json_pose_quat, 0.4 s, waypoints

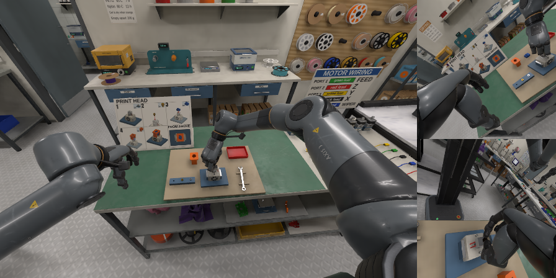R 572 -138 102, 1 0 -100, -65 76 -1, 0, tips 16 33 107, 24 53 109, 6 45 63, -14 42 57. L 483 158 263, 0 0 -100, -99 15 0, 69, tips 17 -4 124, 27 -89 125, 6 -90 125, -13 -40 66. Camera 133 -19 668, 73 -17 -66, -22 -98 0
{"right": {"position": [0.572, -0.138, 0.102], "rotation": [0.007, -0.346, 0.938, -0.001], "gripper": 0.000, "thumb": [0.016, 0.033, 0.107], "index": [0.024, 0.053, 0.109], "middle": [0.006, 0.045, 0.063], "ring": [-0.014, 0.042, 0.057]}, "left": {"position": [0.483, 0.158, 0.263], "rotation": [0.002, -0.651, 0.759, 0.000], "gripper": 0.069, "thumb": [0.017, -0.004, 0.124], "index": [0.027, -0.089, 0.125], "middle": [0.006, -0.090, 0.125], "ring": [-0.013, -0.040, 0.066]}}

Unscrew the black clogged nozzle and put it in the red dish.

{"right": {"position": [0.569, -0.138, 0.101], "rotation": [0.001, -0.428, 0.904, -0.001], "gripper": 0.002, "thumb": [0.015, 0.031, 0.107], "index": [0.024, 0.054, 0.109], "ring": [-0.014, 0.041, 0.057]}, "left": {"position": [0.482, 0.158, 0.263], "rotation": [0.001, -0.650, 0.760, 0.000], "index": [0.028, -0.089, 0.125]}}
